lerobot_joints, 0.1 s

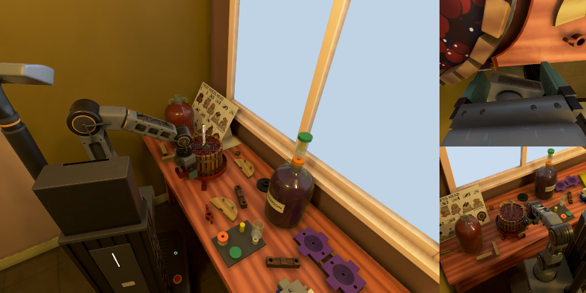R joints 83 -12 133 2 56 -18, 101 -284 148, 4 -5 -100, -92 -40 -1, 94. Torso joints 360. Base. Camera -679 -255 874, 77 -18 -61, -21 -98 2
{"j1.pos": 82.9, "j2.pos": -12.1, "j3.pos": 133.2, "j4.pos": 2.2, "j5.pos": 55.9, "j6.pos": -17.5, "grip.pos": 100, "t1.pos": 360.0, "forward.pos": 0.0, "left.pos": 0.0, "turn_left.pos": 0.0}

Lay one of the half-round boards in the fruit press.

{"j1.pos": 90.4, "j2.pos": -2.6, "j3.pos": 125.5, "j4.pos": 0.5, "j5.pos": 56.9, "j6.pos": -26.6, "grip.pos": 100, "t1.pos": 360.0, "forward.pos": -0.1, "left.pos": 0.0, "turn_left.pos": 0.0}
